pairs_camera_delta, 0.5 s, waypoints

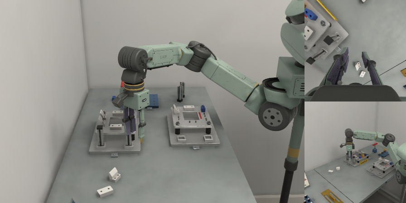R -55 95 1134, 1 91 41, 75 26 -61, 38. Base. Camera 669, -1 -92 -40

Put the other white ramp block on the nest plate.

position x=-61 y=+87 z=-60 rotation rx=-0.2 ry=-13.5 rz=-5.7 | base forward=+0 left=+0 turn_left=+0.0
